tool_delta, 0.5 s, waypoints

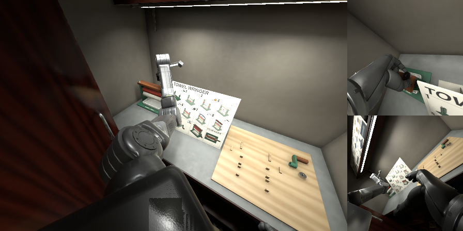R 196 410 -10, -68 -6 73, 73 -3 68, 96, tips 15 -12 123, 21 106 124, 4 106 125, -13 107 122, -28 104 102. L -57 382 752, 1 100 1, 17 1 -99, 13, tips 15 -27 124, 16 -66 125, 6 -44 64, -9 -41 58, -21 -41 52. Base. Head 63 41. Camera 591, 0 66 75, 100 0 0

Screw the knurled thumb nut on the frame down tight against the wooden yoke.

R500500500500500500500 L500499500500499563487t500489498i501509497m500500500r499497498l500499499 B500500500
